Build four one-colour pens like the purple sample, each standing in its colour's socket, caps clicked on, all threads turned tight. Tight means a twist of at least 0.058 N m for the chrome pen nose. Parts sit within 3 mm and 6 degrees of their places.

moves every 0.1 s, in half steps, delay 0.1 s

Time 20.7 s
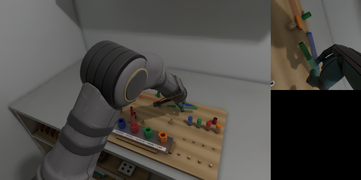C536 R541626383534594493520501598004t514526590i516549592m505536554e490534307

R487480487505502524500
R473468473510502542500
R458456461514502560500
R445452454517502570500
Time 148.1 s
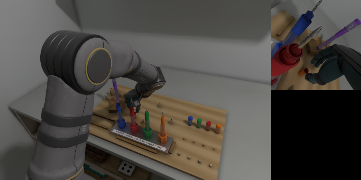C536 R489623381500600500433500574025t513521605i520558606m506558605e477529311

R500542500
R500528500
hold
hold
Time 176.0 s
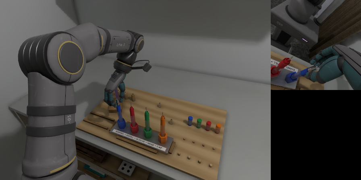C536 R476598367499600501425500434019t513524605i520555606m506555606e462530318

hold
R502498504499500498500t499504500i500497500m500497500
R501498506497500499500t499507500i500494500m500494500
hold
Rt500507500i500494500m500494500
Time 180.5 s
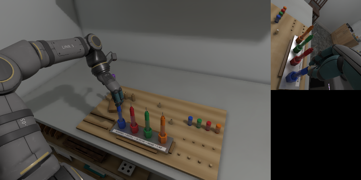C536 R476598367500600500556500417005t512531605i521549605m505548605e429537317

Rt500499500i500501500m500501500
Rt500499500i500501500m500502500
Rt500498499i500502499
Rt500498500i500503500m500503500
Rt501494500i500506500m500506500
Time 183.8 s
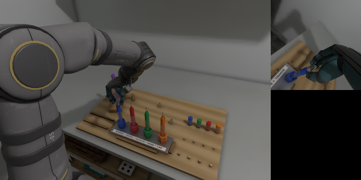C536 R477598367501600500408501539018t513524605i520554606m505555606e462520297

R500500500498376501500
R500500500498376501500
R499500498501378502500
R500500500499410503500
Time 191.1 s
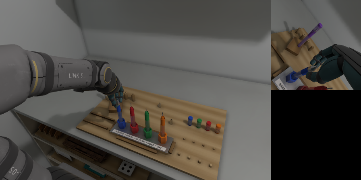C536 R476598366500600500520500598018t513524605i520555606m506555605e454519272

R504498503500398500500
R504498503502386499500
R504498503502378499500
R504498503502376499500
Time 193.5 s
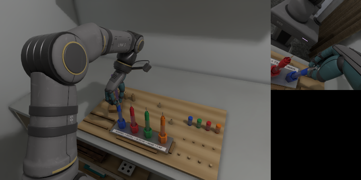C536 R477598367500600501424500435006t512530604i520548606m505549605e464530318

R502500499500574500500t502513496i499493497
R502500499500606500500t502512496i498492497m500495498
R502500499500616500500
R502498499500620500500
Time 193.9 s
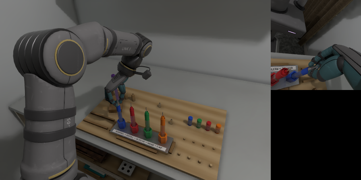C536 R477598367501600500403501478005t511531604i521547606m505549605e465527313

R502498499500620500500t504513496i498492497
R501498497503620501500t504514495i497491497m500494497
R501500497502620499500t504516494i497490496m500493496
R502500499500620500500
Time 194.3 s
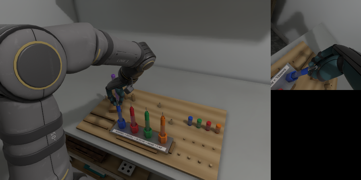C536 R477598367501600500415501553005t512531604i521548606m505549605e463520297

R502500499500618500500
R500500500500612500500m499493497
R500498500502604499500
R501498502502598499500
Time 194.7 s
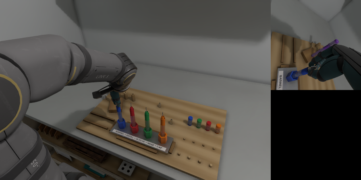C536 R476599366501600499475501597005t512531604i520547606m505549605e460518278

R501498502502596499500
R501498502503594501500
R501500502503596501500e420508515
R499500503500600500500
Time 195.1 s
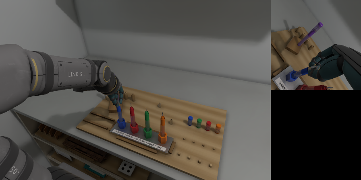C536 R476598366501600500542500591004t511531604i520547606m505548605e448519273

R499502503498606501500
R501502502500614500500t505516494i497489496
R501500502502614499500
R501498502502604499500e506502571
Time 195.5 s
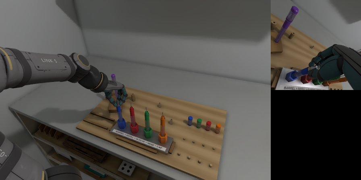C536 R476599366500600498587501549004t512531604i520548606m505548605e440521280

R501496502503592501500e472516570
R501498502503590501500
R500502500500600500500
R501506502498606501500
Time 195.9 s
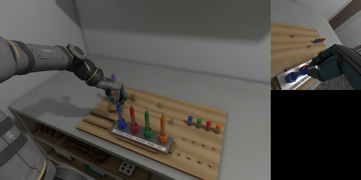C536 R476598367500600500599500488005t513531604i520548606m504548605e436523293

R501506502499598503500
R503504501499586503500
R502500499501580502500e503540568
R502500499500566500500
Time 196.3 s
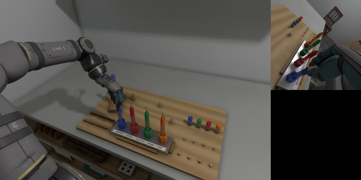C536 R476599367500600500573500432005t512531604i520548606m505548605e427534310

R502500499500540500500
R502500499
hold
hold
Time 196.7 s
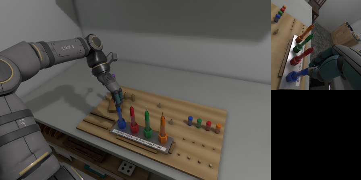C536 R476599367500600500555500417004t513530604i519546606m504548605e428538317

Rt501509497i499495498m500496498
Rt500501500i500499500m500499500
Rt500499500i500501500m500501500
Rt501499500i500502500m500502500
Rt501498500i500502500m500502500
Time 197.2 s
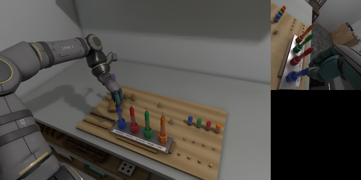C536 R476599367500600500555500417007t512528605i520547606m504550605e428538317

Rt501498500i500503500m500503500
Rt500495500i500508500m500506500
Rt500496500i500507499m500504500
Rt500498500i500504500m501502500
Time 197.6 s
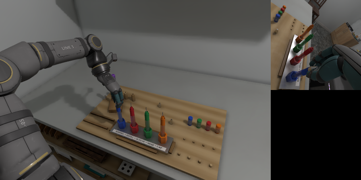C536 R476599367500600500555500417015t513525605i520552606m505554605e428538317

Ri500501500
R502500499500484500500
R502498499500454500500
R502498499500428500500e497462441
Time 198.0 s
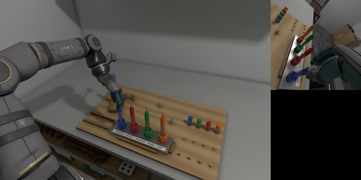C536 R476599367500600500560500420018t513524605i520555606m505555605e428538316

R501498497500416500500
R504498498500412500500
R504500498500410500500e533450419
R502500499500426500500
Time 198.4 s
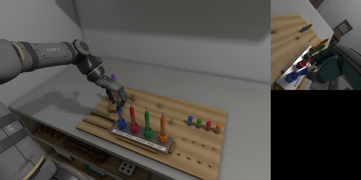C536 R476598367500600500595500470018t513524605i520555606m505555605e430528300

R502502499500456500500
hold
hold
hold
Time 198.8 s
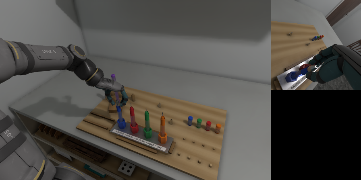C536 R476599367500600500599500489018t513524605i520555606m505555605e433525295

R500498500t500503500i500497500m500498500
Rt500506500i500494500m500495500
Ri500494500
R503498501t500506500i500493500m500495500
Rm500495500
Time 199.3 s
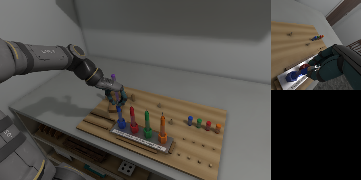C536 R476598367500600500599500489010t513528605i520551606m505551605e433525295

Rt500501499i500499499m500495500
Rt500507498i499495498m500498499
R502500499500504500500t501515494i499492497m499496497
R503500501500528500500t502521492i498489496m499494496
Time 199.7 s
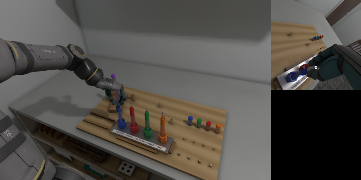C536 R476598367500600500599500489007t513528605i520549606m506548606e433525295

R503500501500556500500t502517494i498491497m499495497
R501500502500574500500
R501500502500578500500m500494497e479540571
R502500499501578502500t505515494i498491496
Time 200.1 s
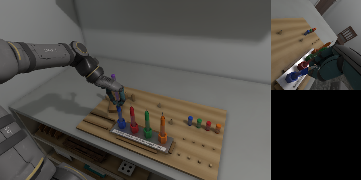C536 R476598367501600500592500461004t511531604i520548606m505549605e428530303

R502500499501572502500i498490496
R502502499498548501500t507516494m500492496
R502500499498522501500i498493497
R502500499t507517493i497492497m500490495
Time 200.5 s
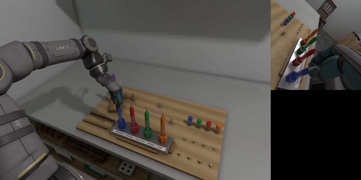C536 R476598367500600500566500425003t510532604i521546605m505550605e427536314

Rt508519493
Rt508520492i497491497m499489495
Rt506515494i498492497m499492496
Rt502505499i499497499m500497499
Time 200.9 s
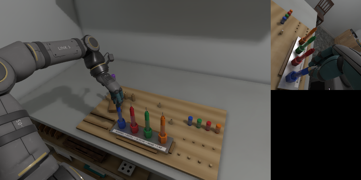C536 R476598367500600499564499423004t510532604i521547606m506550605e427537315

Rt500499500i500501500m501500500
Rt500498500i500502500m500501500
Rt500498500i500502500m500502500
Rt501498500i500502500m500503500
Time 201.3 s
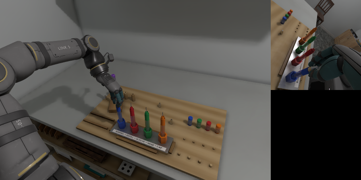C536 R476598367500600500564500423007t509529604i521548606m506551605e427537315

Rt501495500i500506500m500505500
Rt502496500i499506500
Rt502497500m500502500
Rt502498500i499502500
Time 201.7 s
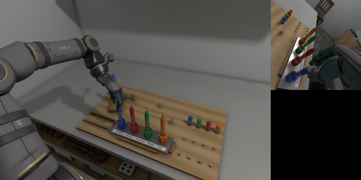C536 R476598367500600500564500423015t510526604i521553606m506555605e427537315

R502500499500496500500t502499500m500499500
R502498499500468500500
R502498499500438500500e504466445
R502498499500418500500
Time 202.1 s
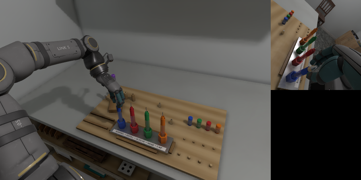C536 R476599367500600500569500427018t512524604i520555606m506555605e427536313

R504500498500412500500
R504498498500410500500
R502500499500416500500e555452421
R502500499500444500500
